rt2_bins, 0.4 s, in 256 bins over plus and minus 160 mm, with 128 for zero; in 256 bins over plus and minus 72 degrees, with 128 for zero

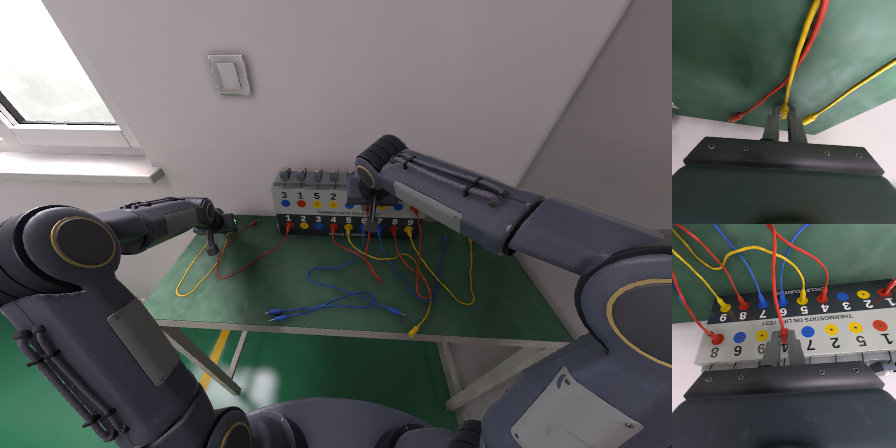R 531 -47 982, 56 0 -83, 0 100 0, 10. L 585 406 816, 56 14 -82, -24 97 0, 10. Base. Camera 56 6 1334, 75 5 -66, 6 -100 0

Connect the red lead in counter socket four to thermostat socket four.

0 132 128 126 128 128 128 255 128 128 128 128 128 128 254 128 128 128
